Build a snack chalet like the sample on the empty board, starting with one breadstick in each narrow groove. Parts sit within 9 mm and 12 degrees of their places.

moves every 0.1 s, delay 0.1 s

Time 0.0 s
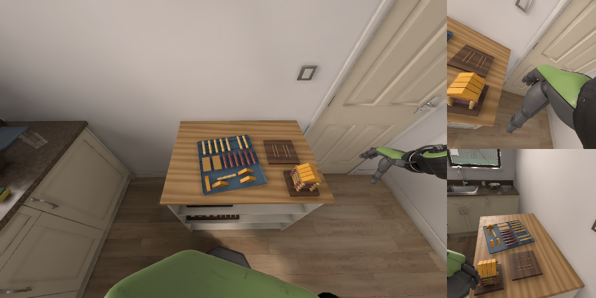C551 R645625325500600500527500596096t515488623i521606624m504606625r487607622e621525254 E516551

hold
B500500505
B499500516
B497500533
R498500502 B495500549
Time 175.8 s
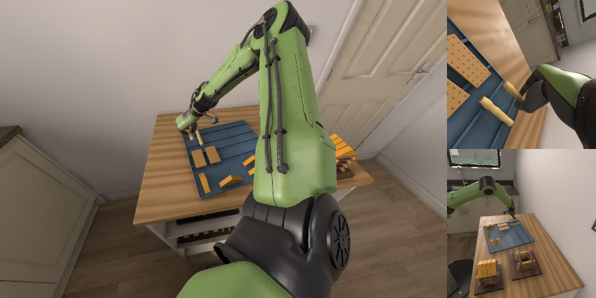C546 R465613383494590544407511465004t515533625i516560626m506544569r490541561e533519341 E448546

R501476499e500477500
R501476499e500477500
R501475499e500477500
R501475499e500477500
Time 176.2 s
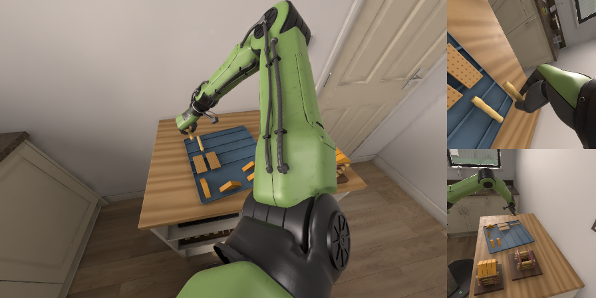C546 R465613383494590543407511465004t515533625i516560626m506544569r490541561e533519341 E448546

R501475499e500477500
R501475499e501477500
R501476499e500477500
R501476499e500477500
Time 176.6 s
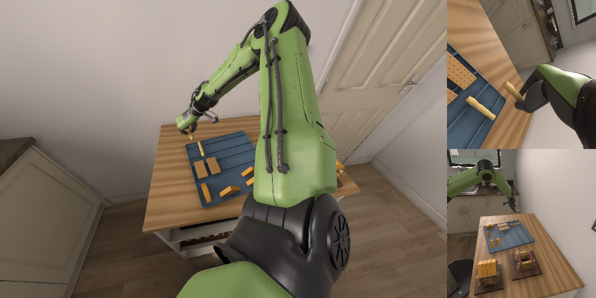C546 R464612383494590543407511465004t515533625i516560626m506544569r490541561e533519341 E448546

R501476499t501505499m500500499r500500499e500477500
R501477499e500477500
R501481499e499478501
R501486499e498483501
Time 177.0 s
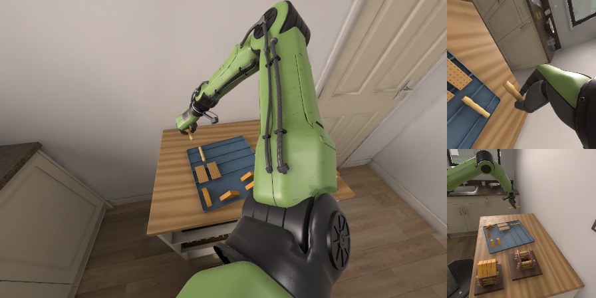C546 R465613383494590544407511465004t515533625i516560626m507544568r490541560e533519341 E448546

hold
R500498500
hold
hold
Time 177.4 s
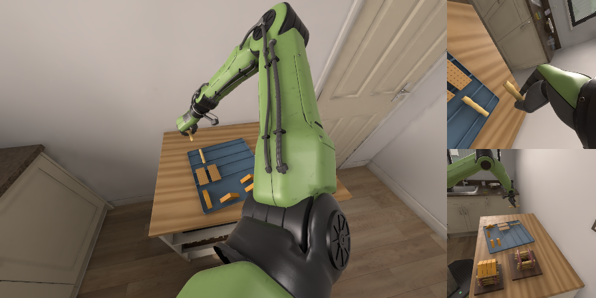C546 R465614382495590544407512465004t515533625i516560626m507544568r490541560e532518341 E448546

hold
R501499500499501501500
R509500501496502504500
R517501503492504508500
R523502505490505511500
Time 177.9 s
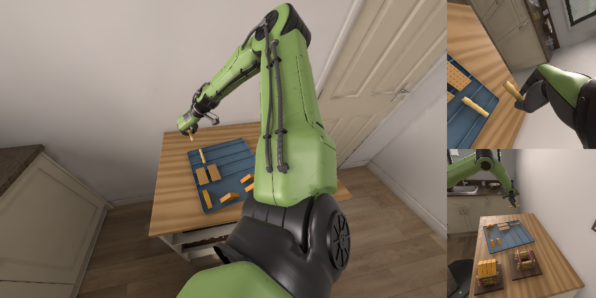C546 R466614383494591542406509466004t515533625i516560626m507544568r490541560e535519342 E448546

R525503505489506513500
R523503504489505513500
R522503504488505513500
R523503504488504513500
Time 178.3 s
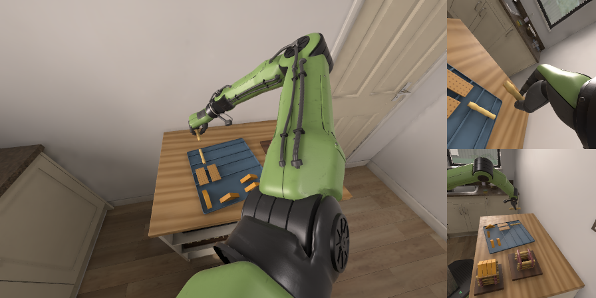C546 R475615384480594529404488474004t515533625i516560626m507544568r490541560e553531342 E448546

R526504505488503513500
R534505506488500511500
R542506507488497509500
R549508508491495505500
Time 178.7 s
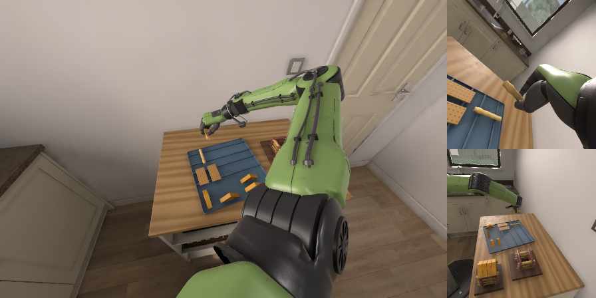C546 R486617386464592513408466481004t515533625i516560626m507544568r490541560e566545340 E448546

R553508508493495501500
R555508508496495499500
R555507507498495497500
R555508507500497496500t501506498i500494498
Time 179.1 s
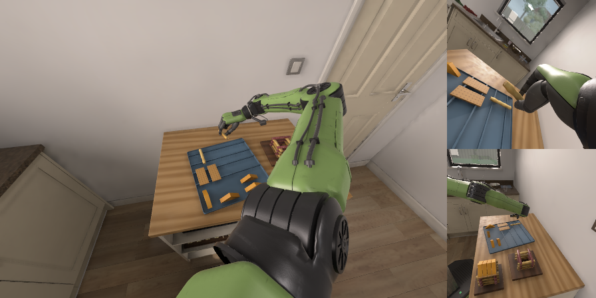C546 R507620389459591501411460479004t515533625i516560626m507544568r490541560e570553338 E448546

R554507507501498495500m500500499
R554508507503498494500i501494498r500500499
R553507506505499493500m500500499
R553508506506499492500m500500499
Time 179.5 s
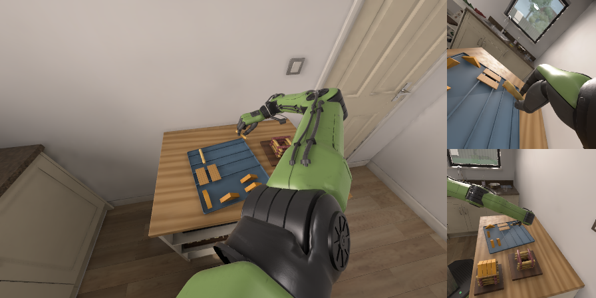C546 R530624392464593501410465475004t516533624i516559626m507544567r490541560e572556337 E448546

R553507506507500491500
R553508507508500489500
R553508507509500488500
R553508506510500487500
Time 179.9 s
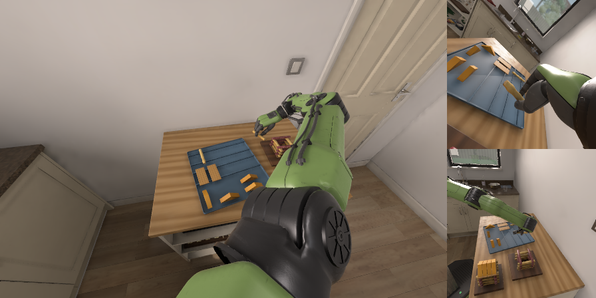C546 R553627394475596510406478473004t516533624i516559626m507544567r490541559e573558336 E448546

R553508506511500487500
R553508506512500487500
R552508506513501488500
R549508506514503490500
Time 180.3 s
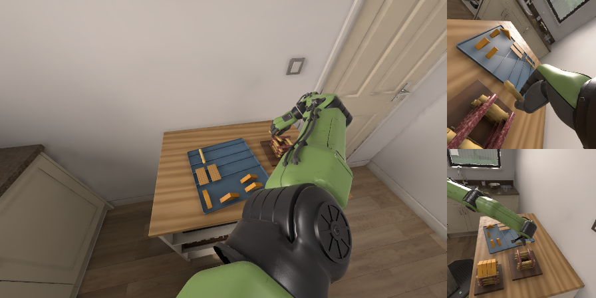C546 R575631397492596525404499471004t516533624i516559626m507544567r490541559e575561335 E448546

R544507504513504493500t500505499i500496499
R535506503512504496500m500500501
R525504503509504498500r500500501
R513502502505503499500
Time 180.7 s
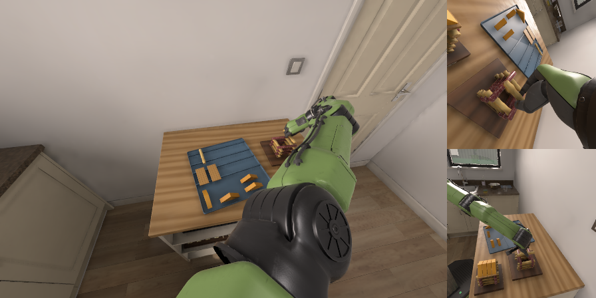C546 R594634400503591542404514477004t515533624i516560626m507544567r490541559e580565331 E448546

hold
R500500500
hold
hold
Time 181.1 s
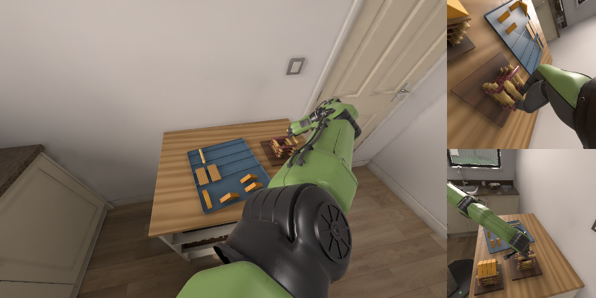C546 R598634400505588546403516480004t515533624i516560626m507544567r490541560e581566329 E448546

R499505498499501500500
R498510497498502500500
R498511497
R499509499500501500500
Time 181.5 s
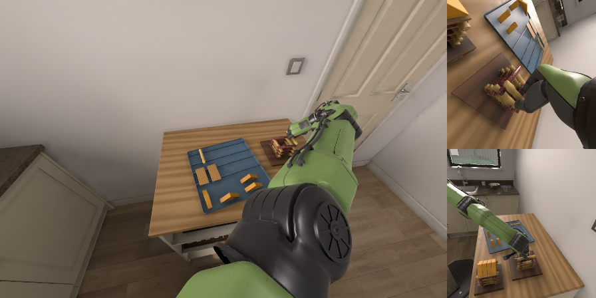C546 R597637400506589545403516482004t515533624i516560626m507544567r490541560e581566329 E448546

R500507499501500500500
R500505499501500500500
R500503500501500500500
hold
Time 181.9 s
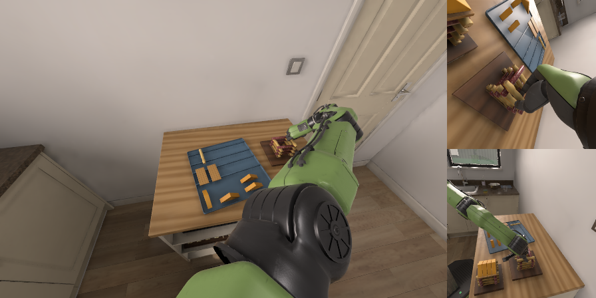C546 R597640399506589546403516482004t515533624i516560626m507544567r490541560e582567329 E448546

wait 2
Rt500502499i500497499
Rt499500500i500499500
Rt500499500i500502500
Rt500497500i499503500
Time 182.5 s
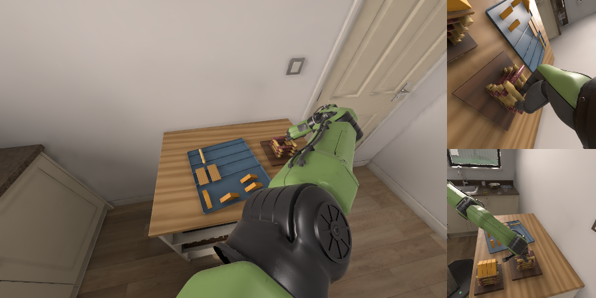C546 R597640399506588546403516482005t515532624i515560626m507544567r490541560e582567328 E448546

Rt500496500i499504500
Rt500496500i499505500m500500502r500500502
Rt500498500i500503500r500499504
Rm500500502r500499504
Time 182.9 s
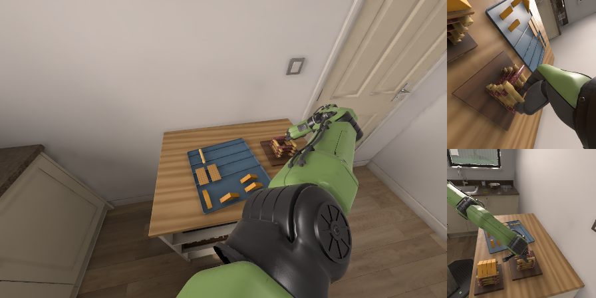C546 R597640399506588546403516482012t515528624i515565626m507544569r490541561e582567328 E448546

Rm500500502r500499503
Rm500500502r500500502
Rm499500502
Rm499500502
Rm500500502
Rm500500502
hold
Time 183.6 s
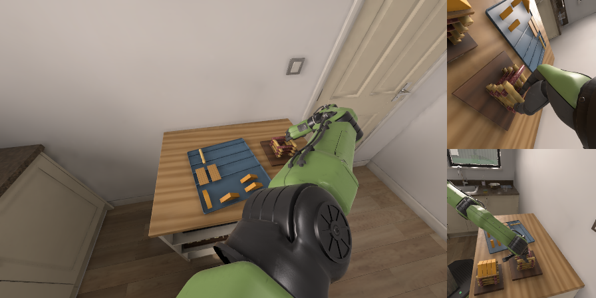C546 R597640399506588546403516482012t515528624i515566626m506544573r490540566e582567328 E448546

R499494500499500500500
R498485500496499501500
R488478500493498502500
R472476499488497503500
R458479498485496506500
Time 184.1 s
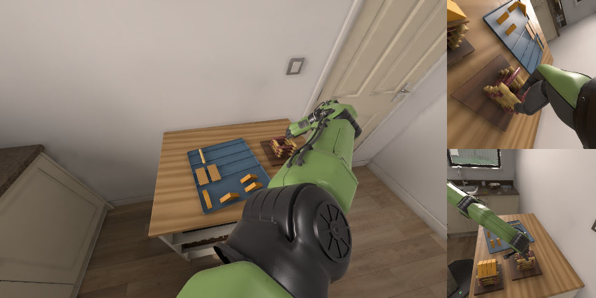C546 R595635399504591542403514480012t515528624i515566626m506544574r490540566e580565330 E448546

R450482497485497508500
R447485495486498510500
R447487495487498512500e490491507
R447488494488499513500
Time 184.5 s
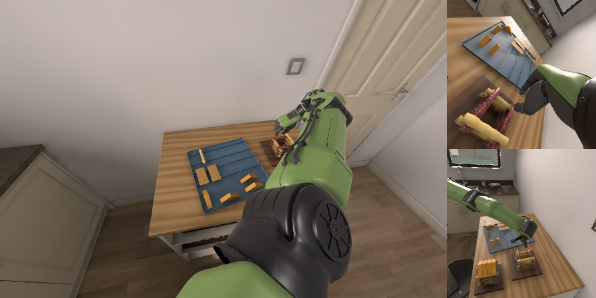C546 R576628398493597522403499475012t515528624i515566626m506544574r490540566e574560335 E448546

R447488495489499513500
R446487496490499512500
R446488494491499511500
R447488494492499510500
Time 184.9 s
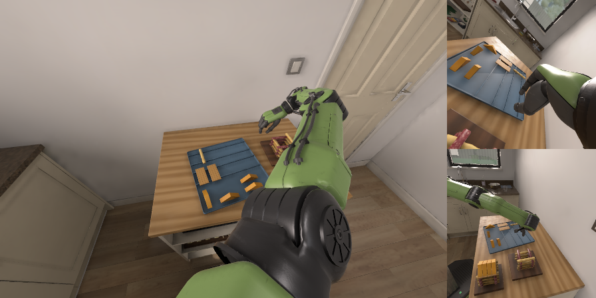C546 R553622395476597506406478475012t515528624i515566626m506544574r490540566e571557337 E448546

R446488495494499508500
R446488495495499507500
R446488494496500505500
R445488494
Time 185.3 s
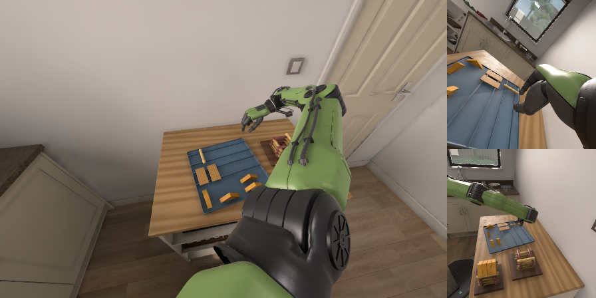C546 R530617393465594496409465476012t515528624i515566626m506544574r490540566e569553338 E448546

R445488494500500500500
R444488494503499497500
R444487494505499494500
R445487493507499491500
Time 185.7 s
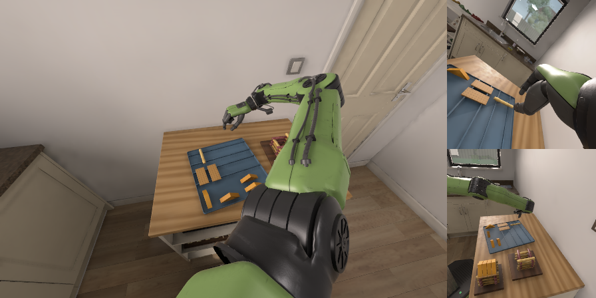C546 R508612390465594495409465476012t515528624i515566626m506544574r490540566e565546340 E448546

R447488493509498488500
R451490493510497486500
R455491494511496486500
R461492494510497488500
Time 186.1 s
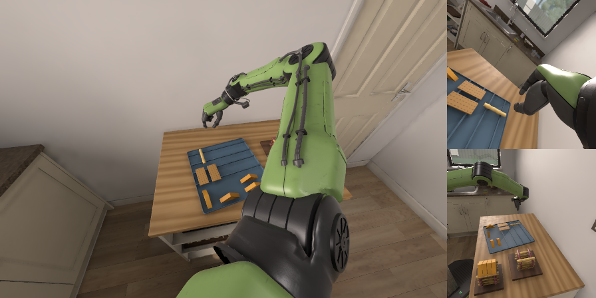C546 R486607387481598504406483470012t515528624i515566626m506544574r490540566e552531342 E448546

R468493495509497490500
R480496497506498494500
R491498498
hold
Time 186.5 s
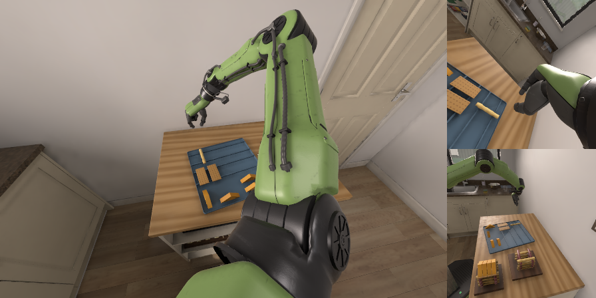C546 R474605386495599516406501465012t515528624i515566626m506544574r490540566e537520342 E448546

hold
R501500501500500500500
R500500500
R500501500
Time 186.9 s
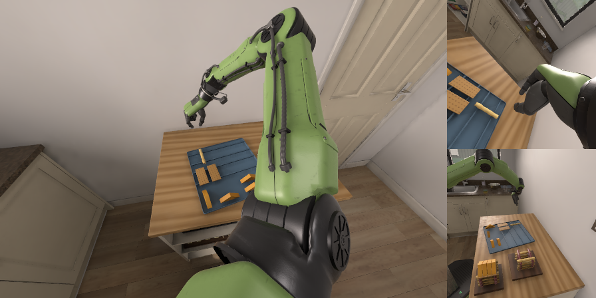C546 R473605386495599516406501465012t515528624i515566626m506544574r490540566e536520342 E448546

R500505500e501505500
R500511500e500511500
R500518500e500518500
R499523500e500522500
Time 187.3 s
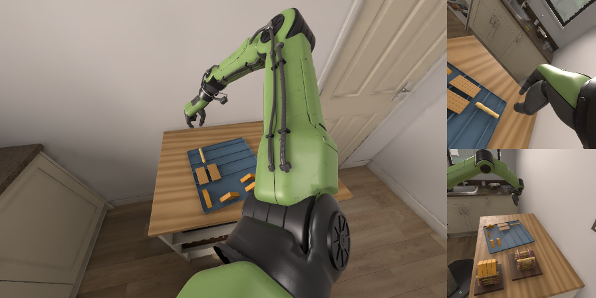C546 R473605386496599516406502465012t515528624i515566626m506544574r490540566e536520342 E448546

R499528500e500524501
R500528500e500525501
R500526500e500524500
R499525500e500524500
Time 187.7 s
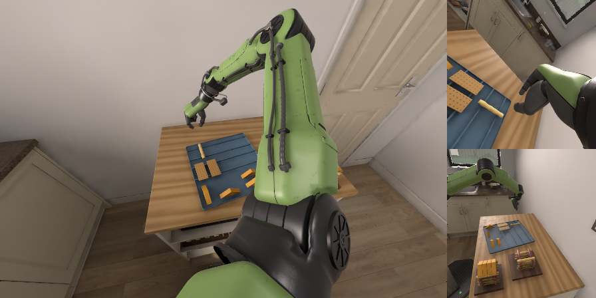C546 R473606386496598517406502465012t515528624i515566626m506544574r490540566e537521342 E448546

R499524500e500523500
R499523500e500523500
R499524500e500523500
R499523500e500523500
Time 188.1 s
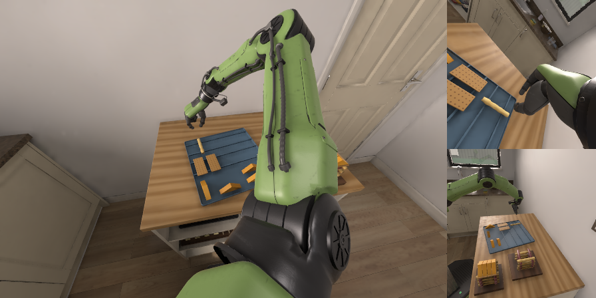C546 R473606386496598517406502465012t515528624i515566626m506544574r490540566e536521342 E448546

R500524500e500523500
R500523501e500523500
R499524501e500523500
R499524500e500523500
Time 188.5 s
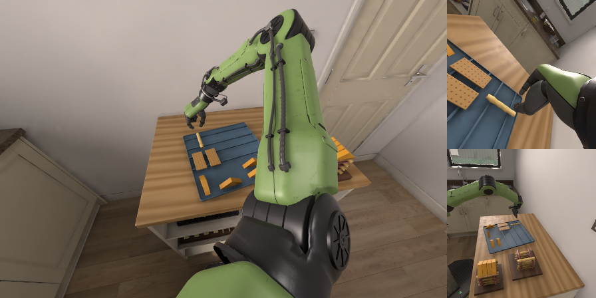C546 R474606386496598517406502465012t515528624i515566626m506544574r490540566e536521342 E448546

R499523500e500523500
R499520500e501522500
R499515501e501519499
R500508500
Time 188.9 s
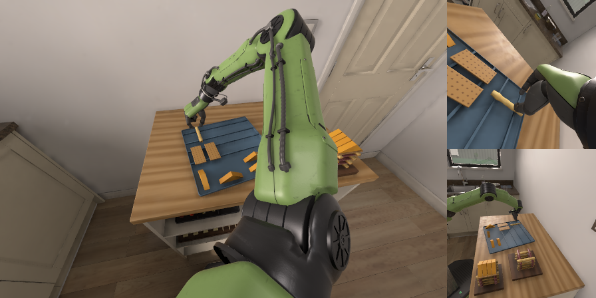C546 R473606386496599517406502465012t515528624i515566626m506544574r490540566e536520342 E448546

R500502500
hold
hold
hold
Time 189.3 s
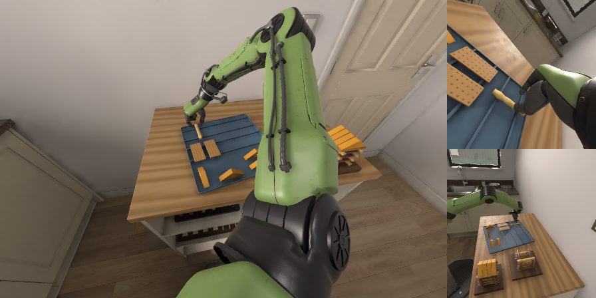C546 R473604386496599516406502465012t515528624i515566626m506544574r490540566e536520342 E448546

R500507500502501500500
R501513501503502501500
R501517500504502501500
R501516499504501501500
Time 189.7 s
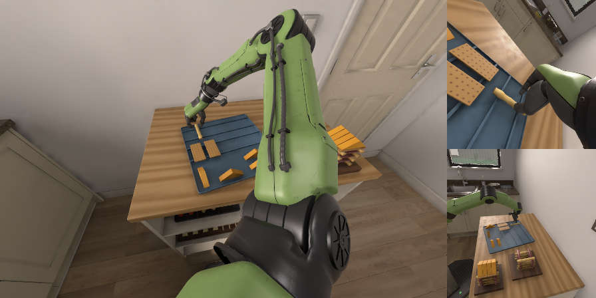C546 R473607386495598519406502466012t515528624i515566626m506544574r490540566e537521342 E448546

R500513499504500500500
R500510499504500500500
R500508499503500500500
R500506499
